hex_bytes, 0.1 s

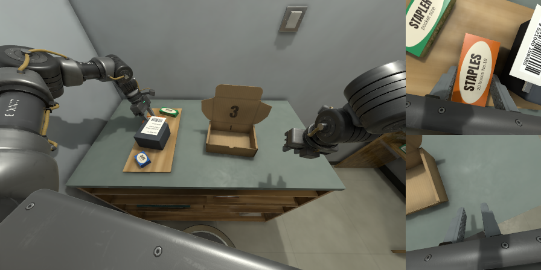R 306 387 267, 9 93 36, 97 0 -25, 27. L -275 500 537, 32 94 -12, -5 -11 -99, 57. Base. Head 14 49. Camera 532, 0 76 65, 100 0 0

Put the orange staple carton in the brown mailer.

800800800800800800C238027F57BC800800800890800800800800800
